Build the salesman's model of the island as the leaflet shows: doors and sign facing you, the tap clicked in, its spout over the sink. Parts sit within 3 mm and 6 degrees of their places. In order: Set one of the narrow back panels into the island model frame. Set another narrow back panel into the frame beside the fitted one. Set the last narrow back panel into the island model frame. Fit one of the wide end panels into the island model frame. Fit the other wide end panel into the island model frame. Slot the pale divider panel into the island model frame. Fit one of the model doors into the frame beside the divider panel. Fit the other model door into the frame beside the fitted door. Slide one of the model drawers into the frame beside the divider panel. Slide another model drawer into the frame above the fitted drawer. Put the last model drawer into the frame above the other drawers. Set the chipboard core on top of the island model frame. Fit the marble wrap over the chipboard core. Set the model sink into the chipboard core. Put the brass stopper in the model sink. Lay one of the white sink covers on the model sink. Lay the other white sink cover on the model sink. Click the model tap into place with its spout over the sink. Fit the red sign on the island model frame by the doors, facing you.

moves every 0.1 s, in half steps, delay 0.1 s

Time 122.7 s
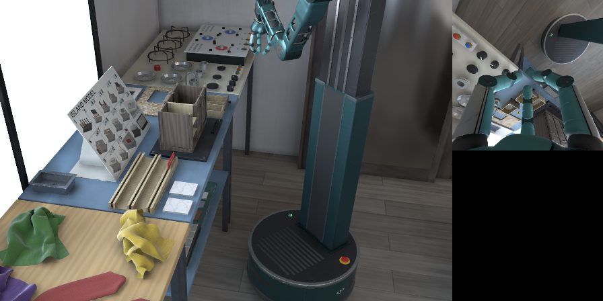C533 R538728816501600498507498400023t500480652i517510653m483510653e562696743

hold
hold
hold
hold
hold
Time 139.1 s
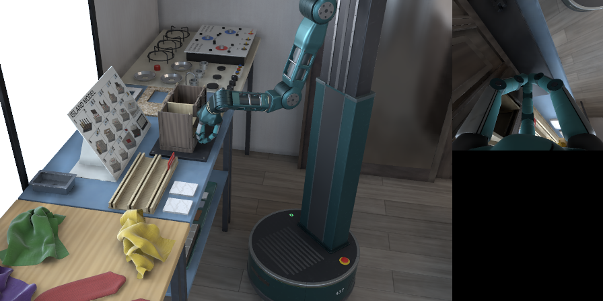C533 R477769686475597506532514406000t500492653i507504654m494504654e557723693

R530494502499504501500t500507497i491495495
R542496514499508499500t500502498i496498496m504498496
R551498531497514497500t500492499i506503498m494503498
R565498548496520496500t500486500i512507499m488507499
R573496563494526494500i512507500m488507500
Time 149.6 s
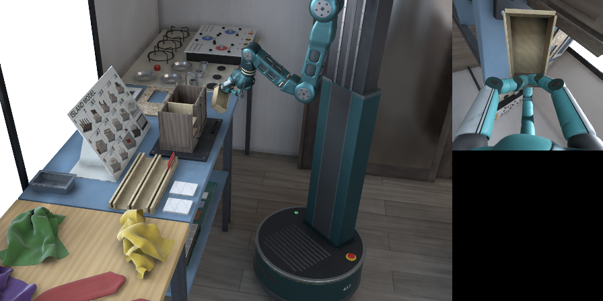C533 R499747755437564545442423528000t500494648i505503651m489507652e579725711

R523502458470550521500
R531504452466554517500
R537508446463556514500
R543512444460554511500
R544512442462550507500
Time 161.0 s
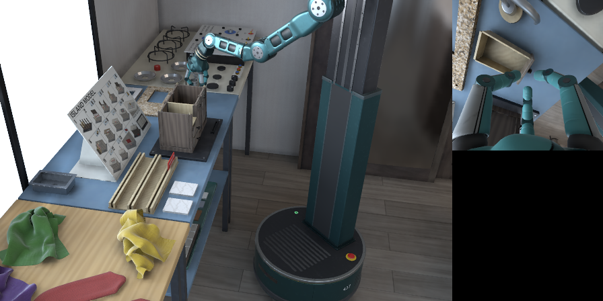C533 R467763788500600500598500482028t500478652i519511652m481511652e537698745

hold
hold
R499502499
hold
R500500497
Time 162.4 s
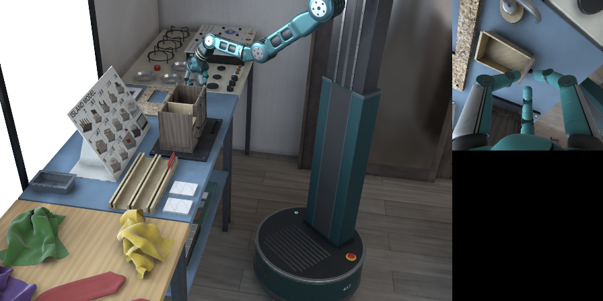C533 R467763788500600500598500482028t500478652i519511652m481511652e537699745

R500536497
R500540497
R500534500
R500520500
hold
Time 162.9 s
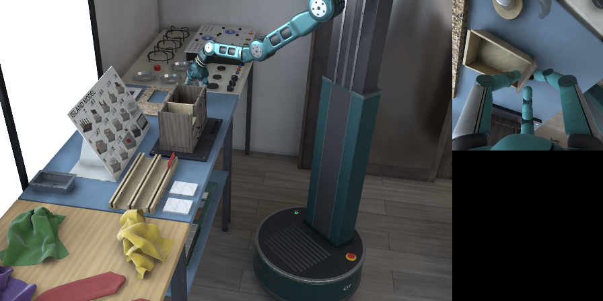C533 R467772787500600500598500482028t500478652i519511652m481511652e536697746

hold
Rt500502500i498499500m502499500
Rt500505500i496498500m504498500
hold
Rt500505500i496498500m504498500
Rt500505500i496498500m504498500
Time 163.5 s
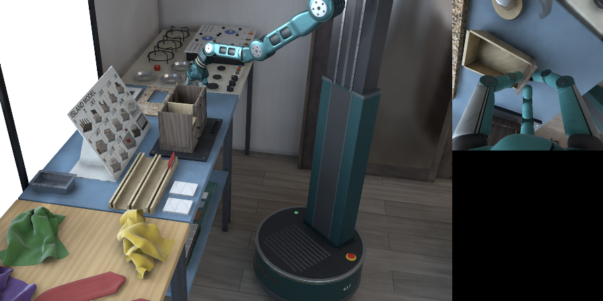C533 R467772787500600500598500482020t500482652i516509652m484509652e536697746

Ri496498500m504498500
Rt500505500i496497500m504498500
Rt500505500i496497500m504498500
Rt500499500i495497500m505497500
Rt500506497i492495496m508496496
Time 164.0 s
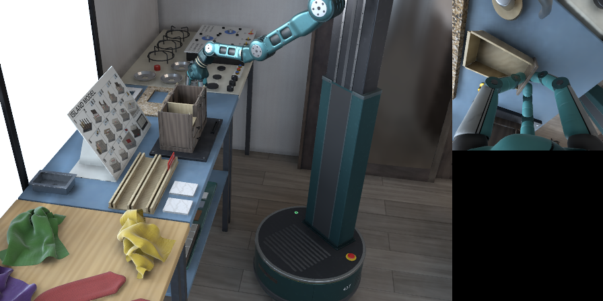C533 R467772787500600500598500482010t500487653i511506653m488507653e536697746

Rt500518489i479488484m521488485
Rt500530480i470482472m530483473
R500500500t500532478i470482472m529483473
Ri472483474m527484475
Rt500531479i473483475m527484476
Ri473483475m529483473
Ri473483476
Ri471483472
hold
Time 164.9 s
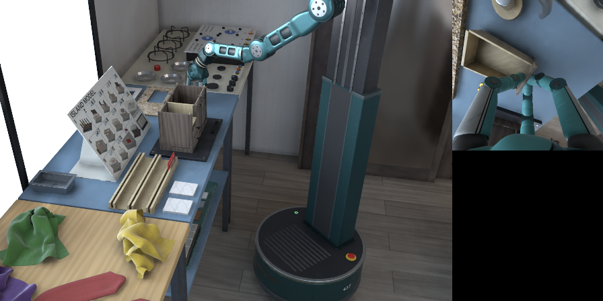C533 R467772787500600500598500482001t500487652i505503650m494503649e536697746

R500490500
R500474500
R504466499
R509468494
R521476487500502500500
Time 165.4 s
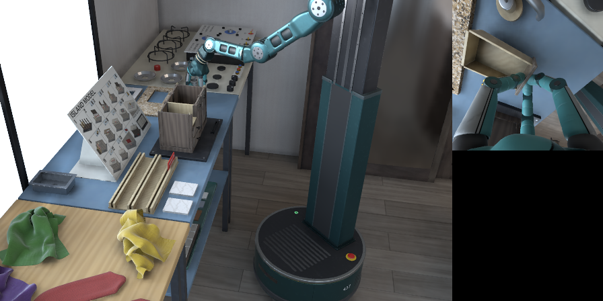C533 R468766787500600500598500482001t500487652i505503650m494503649e537699745

R537480478
R557482466500504500500
R572478456
R581474451500504500500
R582472449499506499500
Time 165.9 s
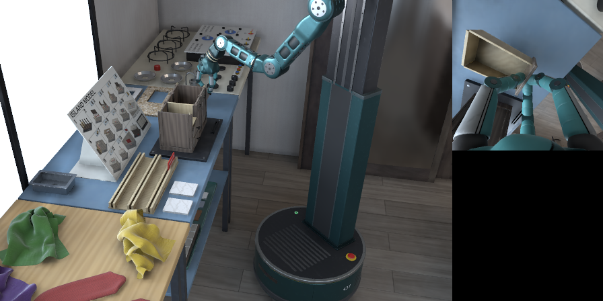C533 R482761779499600501598501480001t500487652i505503650m495503649e549711736

R582472452
R582474452499504499500
R581474451499504499500
R581474451499504499500
R581474451499504499500
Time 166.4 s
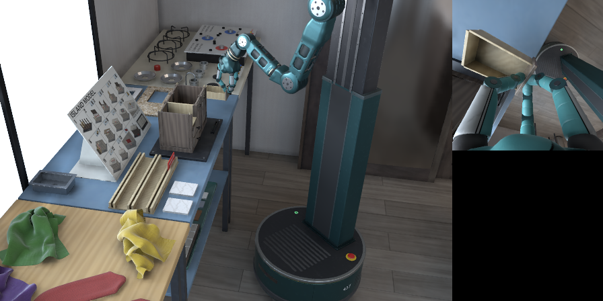C533 R507753764499600500597501475001t500487652i505503650m495503649e570723721

R578476454500504500500
R567478459500504500500
R548484472
R527492485499502499500
R510498493
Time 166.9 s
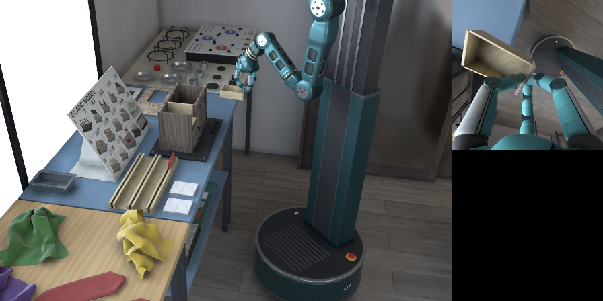C533 R522748755499600501596501472001t500487652i505503650m495503649e581725713

hold
R499500501
hold
hold
hold
R501498501
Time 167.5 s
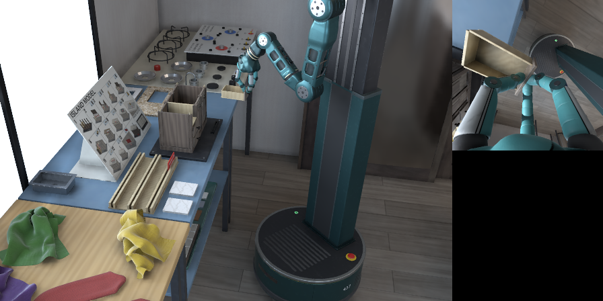C533 R523748755500600500596500472001t500487652i505503650m495503649e581725713

hold
hold
hold
B498500503
B494500513
B489500529
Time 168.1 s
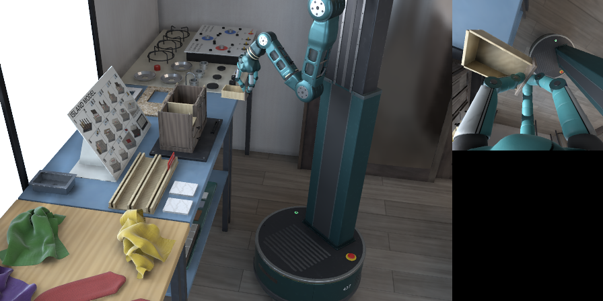C533 R523747755500600500596500472001t500487652i505503650m495503649e581725713

B484499544
R503498500 B479499557
B474498565
R500500500500498500500 B472498571
B471498574
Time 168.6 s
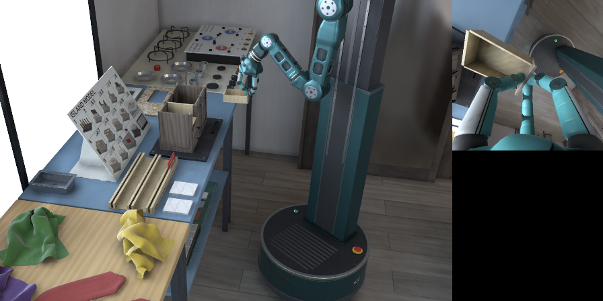C533 R525747747500600500599500488001t500487652i505503649m495503649e590725715

R500500500 B471498575
B472498571
B475498565
B479498554
B484499542
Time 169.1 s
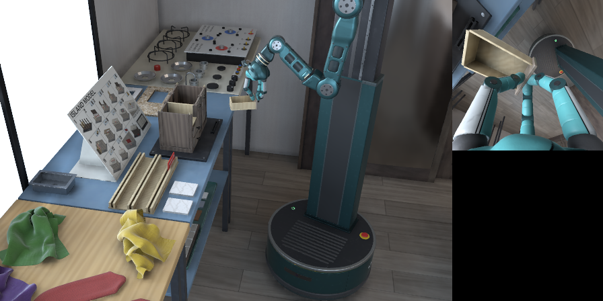C533 R532747736500600500599500515001t500487652i505503649m495503649e603725722

R497500500 B489499526
B495499512
R497500500500502500500 B503499501
B512499497
B522499496
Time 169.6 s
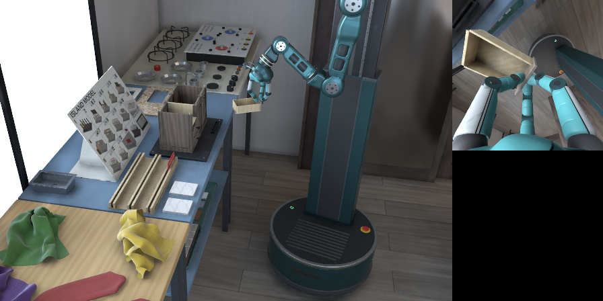C533 R535747732500600500597500524001t500487652i505503649m495503649e606725724

B532499496
B540499496
B548499496
B555499495
B561499494
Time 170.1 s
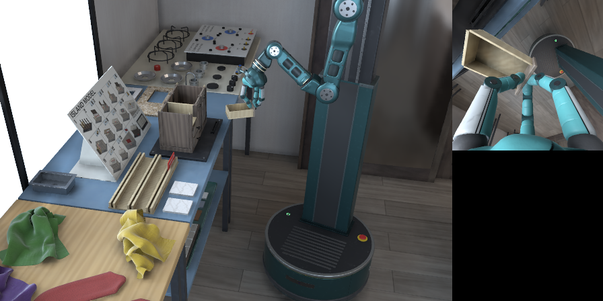C533 R525747715500600500598500521001t500487652i505503649m495503649e595725703

B564499494
B567499493
B568499493
B568499493
B566499493
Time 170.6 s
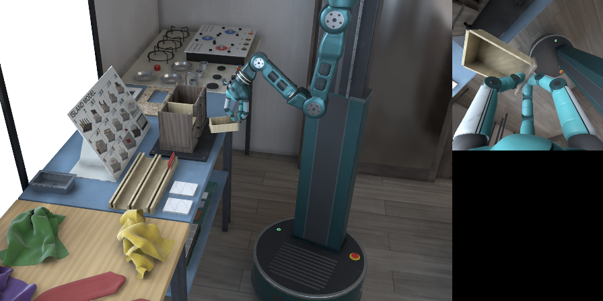C533 R510747689500600500598500518001t500487652i505503649m495503649e581725677

B563500493
B558500494
B551500494
B545500494
B537500495
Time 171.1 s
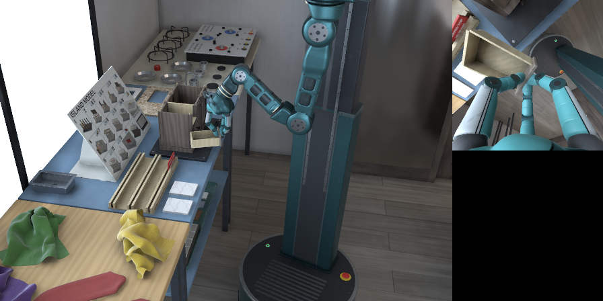C533 R494748662500600500599500516001t500487652i505503649m495503649e565725649

B527500496
B517500498
B508500499
hold
hold
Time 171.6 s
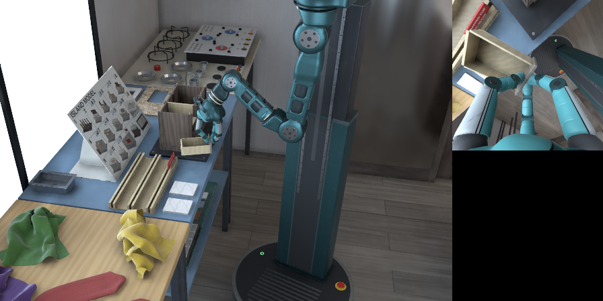C533 R487748651500600500599500515001t500487652i505503649m495503649e558725638

hold
hold
hold
hold
hold
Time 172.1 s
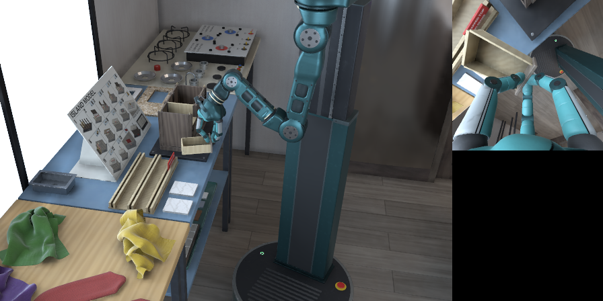C533 R487747652500600500599500514001t500487652i505503649m495503649e558725638

hold
R514490514500506500500
R525478528500514500500
R537468545500522500500
R545462557500526500500
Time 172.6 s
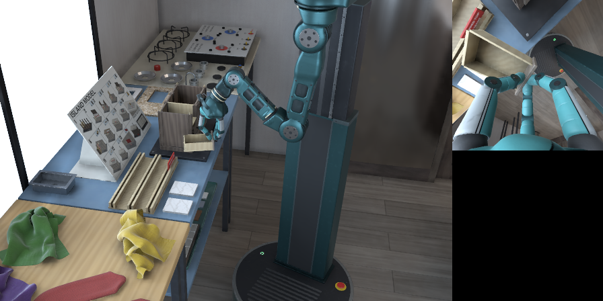C533 R490745655500600500600500509001t500487652i505503649m495503649e559725638

R542466565500528500500
R534474568500528500500
R521486567501528499500
R510496561501524499500
R500502551501518499500
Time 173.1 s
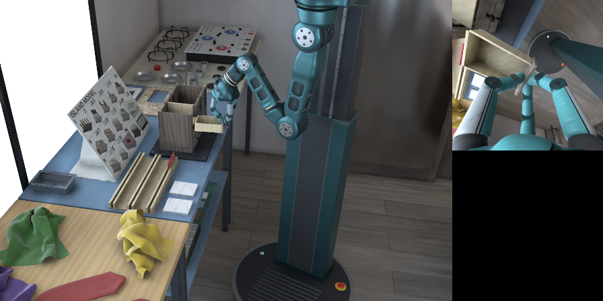C533 R499738672499600499599501484001t500487652i505503649m495503649e557725642

R496506538500514500500
R496504521500508500500
hold
hold
hold
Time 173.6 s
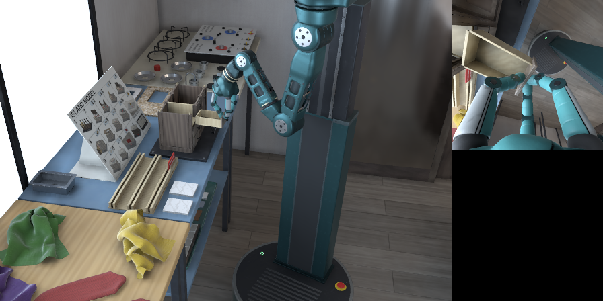C533 R499739681500600499596500473001t500487652i505503649m495503649e554725645

hold
hold
hold
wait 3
R492502500501500501500
R483502500503500503500
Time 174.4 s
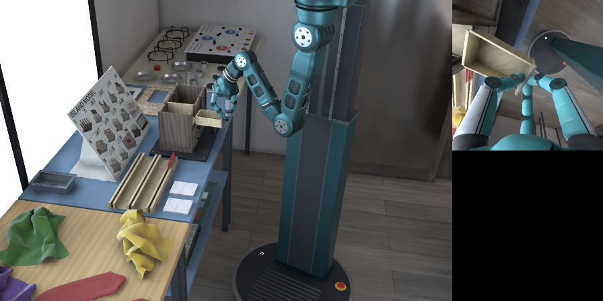C533 R499739680500600500596500473001t500487652i505503649m495503649e555725645

R482502501
R487500501
R492500500
R494500497499498501500
R493500501499494501500
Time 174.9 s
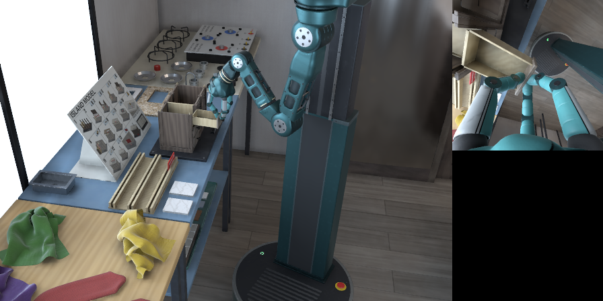C533 R495739680499600501596502473001t500487652i505503649m495503649e553724645

R491498508501492501500
R494498508500494500500
hold
R500500500
hold
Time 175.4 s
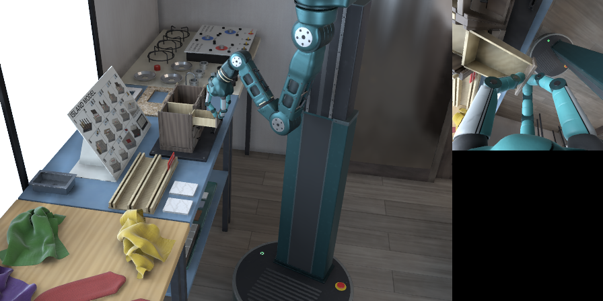C533 R494739682498600500597502478001t500487652i505503649m495503649e552724646

hold
hold
R490500504501498501500
R479500510500494500500
R467500513500494500500
R459500515500494500500
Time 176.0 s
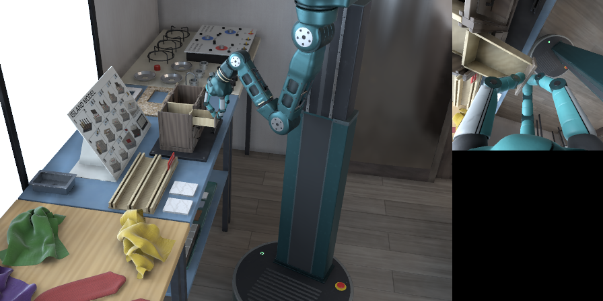C533 R492739683498600500598502480001t500487652i505503649m495503649e550723647

R453500513
R449500511
R445500510
R442500510
R455500508
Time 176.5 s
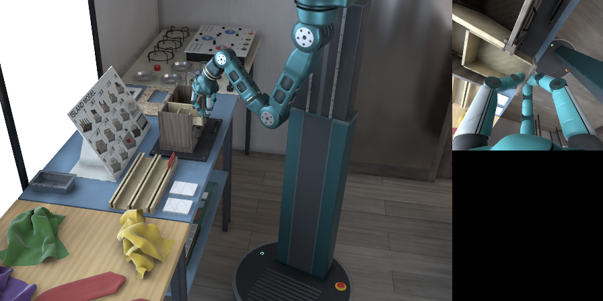C533 R478739686498600500598501482001t500487652i505503649m495503649e541720652

R472502506t500524485i477487480m523487481
R489500503t500509496i491495495m508495495
Rt500499500i501500500m499500500
Rt500499500
Rt500499500i501501500m499501500
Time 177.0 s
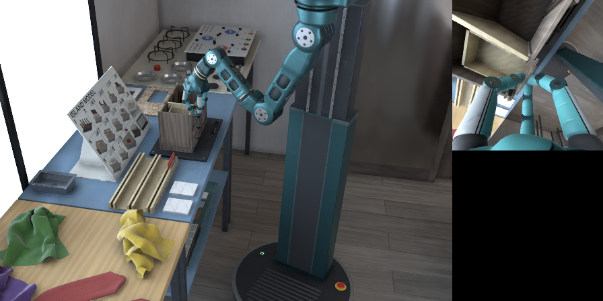C533 R472739687498600500598502482003t500485653i506504650m494504650e536718654

R497502500t500499499i501501499m499501499
Rt500497499i503502499m497502499
hold
Rt500499500
Ri502501500m498501500
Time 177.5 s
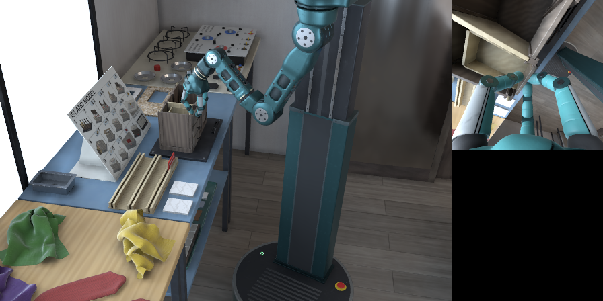C533 R471739687498600500598502482010t500482652i510506649m490506649e536718654

R500500500
hold
Ri500500501m501500500
Ri499499500
hold
R500496500
R501480499
R500464494500498500500
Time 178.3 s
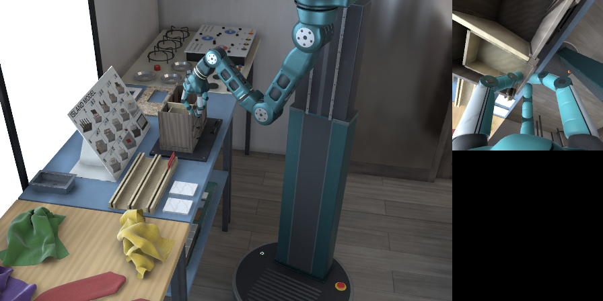C533 R471739687498600500598502482012t500482652i511506650m489506649e536718654

R500460483500490500500i502501501m499501501
R502462470501482499500i503502502m497502502
R503464452501476499500i504502502m496502502
R503468441500472500500i503502502m496502502
R503480432499468499500
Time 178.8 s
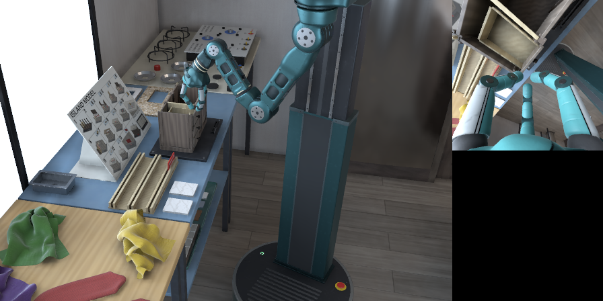C533 R472729679498600501600502497016t500482652i514508651m487508651e533717655

R505494428499466499500i502501501
R503510424499464499500
R505522419500464500500
R505532419500466500500
R505536422499468499500
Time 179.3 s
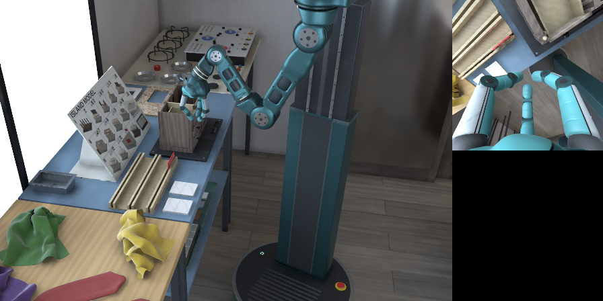C533 R473730658499600501596501529019t500482652i515509652m485509652e534719648

R503530438499474499500
R502520459499482501500
R500512480
R500504494
R500500500499500499500
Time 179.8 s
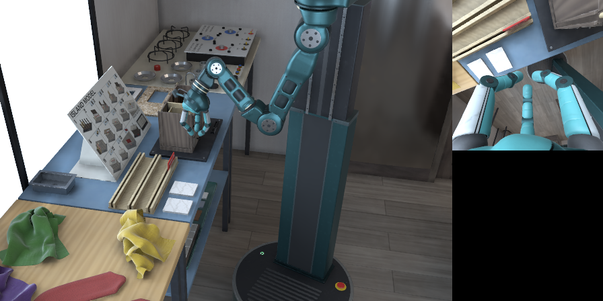C533 R474736646498600500589501545019t500482652i516509652m485509652e539721642

hold
hold
hold
B495500493
B486500479
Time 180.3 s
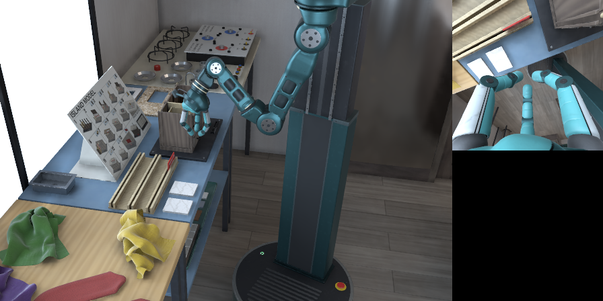C533 R474736646499600499589501545019t500482652i516509652m485509652e539721642

B476501464
R504498510 B468501450
B461502441
B456503433
B453503429
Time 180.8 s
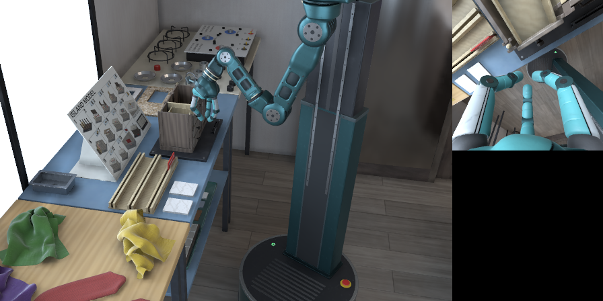C533 R483736677499600500596501529019t500482652i516509652m485509652e545721659

B452503429
B453503430
B457503434
B462502443
B469502454
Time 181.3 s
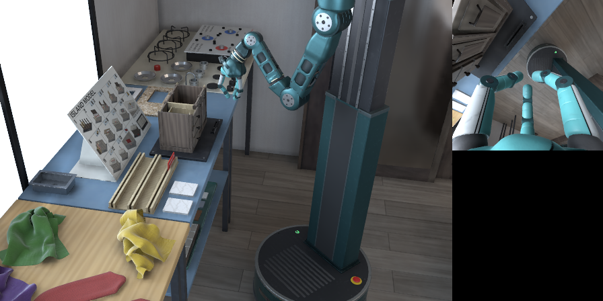C533 R509736721499600500600501503019t500482652i516509652m485509652e564721687

B477501466
B487501481
B497501493
R494500494 B505501493
B512501483
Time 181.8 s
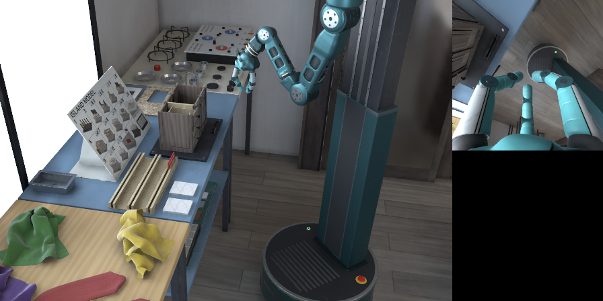C533 R519736733498600500600502495019t500482652i516509653m485509652e574721697

B518500470
R499502501 B524500458
B529499450
B534499441
B539498434
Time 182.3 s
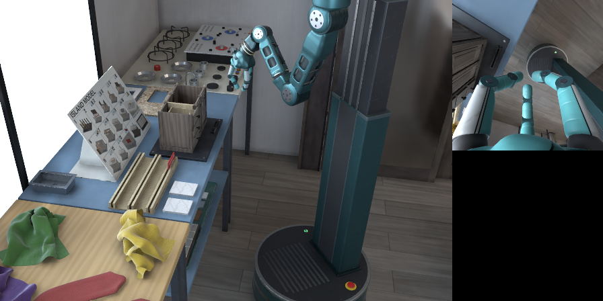C533 R515736739499600500598501482019t500482652i516509653m485509652e565721696

R497500500 B543497428
B546497423
B547496421
R501500501 B549496418
B549496419
